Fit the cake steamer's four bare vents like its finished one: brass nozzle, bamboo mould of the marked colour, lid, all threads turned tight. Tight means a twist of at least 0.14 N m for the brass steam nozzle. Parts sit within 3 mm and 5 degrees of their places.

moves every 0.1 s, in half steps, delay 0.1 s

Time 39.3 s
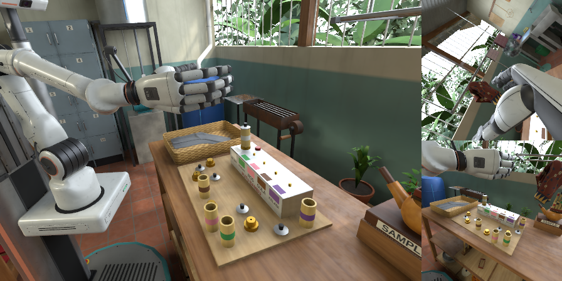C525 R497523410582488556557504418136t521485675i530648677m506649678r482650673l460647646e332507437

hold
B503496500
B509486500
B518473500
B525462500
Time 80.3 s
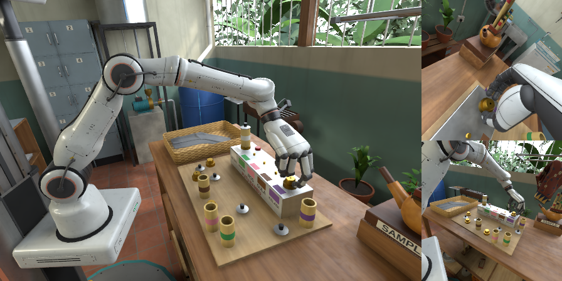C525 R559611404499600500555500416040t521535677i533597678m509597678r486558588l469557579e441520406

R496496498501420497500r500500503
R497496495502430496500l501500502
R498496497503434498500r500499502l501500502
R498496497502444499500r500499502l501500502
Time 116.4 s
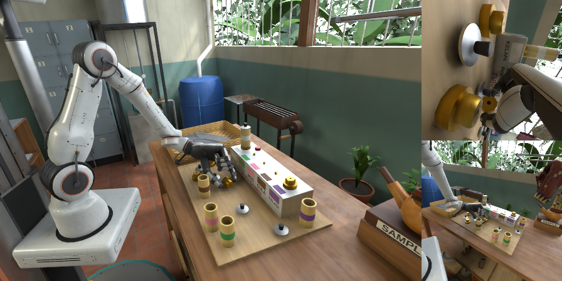C525 R508634438542551425587500549028t521531677i522598678m509564589r486561579l469560572e415511425

Ri500511500m500499508r500498505l500498505
Rm500500509r500497509l501497508
Rt500499500m500500508
Rt500501500m500500507r499501505l501500504
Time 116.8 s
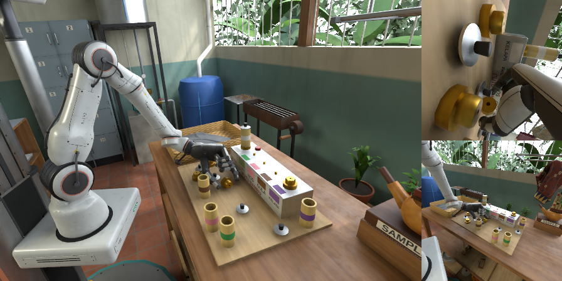C525 R508634438542551425587500549043t521522677i522610678m509562598r486559586l469557578e415511425

Rr500500503l501500502
R499490498r500500503l501500502
R499480498r500499502
R499466498r500499502l500499501
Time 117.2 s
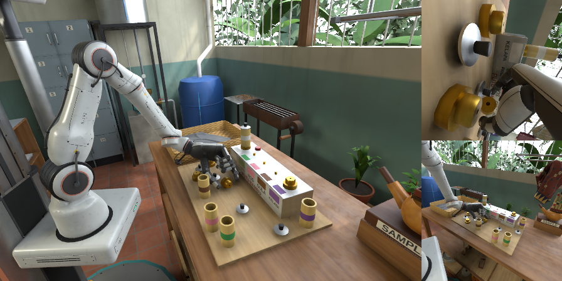C525 R508633438542551425587500549042t521522677i522610678m509562605r486558593l470556584e414510424

R499456498
R498452497
R498452497
R499462498
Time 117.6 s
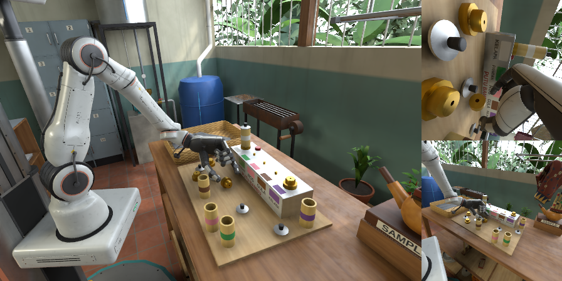C525 R508625438542551425587500549042t521522677i522610678m509562605r486557594l469555584e410507419

R499474498
R499488498
hold
hold
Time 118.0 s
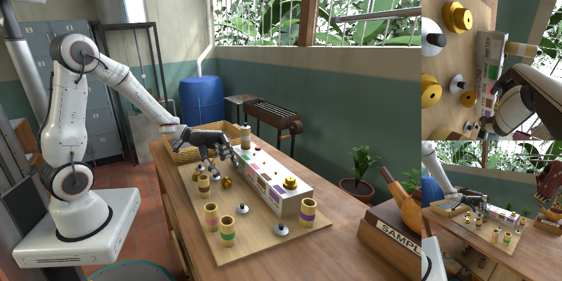C525 R508619438542551425587500549042t521522677i522610678m509562605r486557594l469555584e407505416

R499498498
R499498498503500501500t500498500i500502500
R500496496511500507500
R501494493525500516500
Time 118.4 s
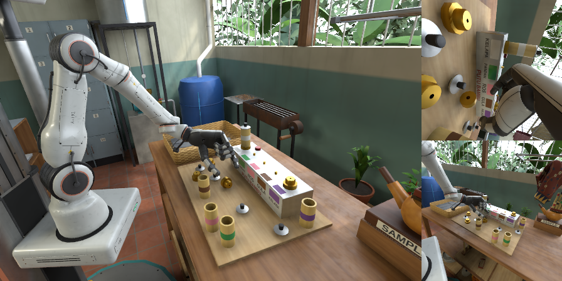C525 R508619439542553426587500549044t521522677i522611678m509562605r486557594l469555584e407505415

R502492487540500526500
R504492486550500531500
R503490489549498530500
R502492492541498523500
